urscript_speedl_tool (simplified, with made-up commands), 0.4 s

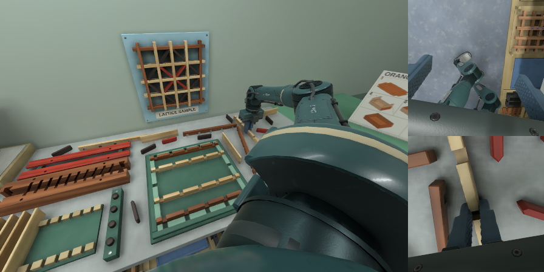R 232 474 655, 0 100 0, 95 0 31, 11. L -463 345 -203, 0 100 0, -11 0 99, 110. Base. Head -50 38. Camera 492, 0 62 79, 100 0 0

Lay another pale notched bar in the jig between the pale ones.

right: speedl(in_tool([0.000, 0.001, -0.063, 0.00, 0.00, 0.00]), a=5)
right: rq_move(255)
left: speedl(in_tool([0.000, 0.000, 0.000, 0.00, 0.00, 0.00]), a=5)
left: rq_move(0)
set_base([0.000, 0.000, 0.000])
set_head([0.00, 0.00])
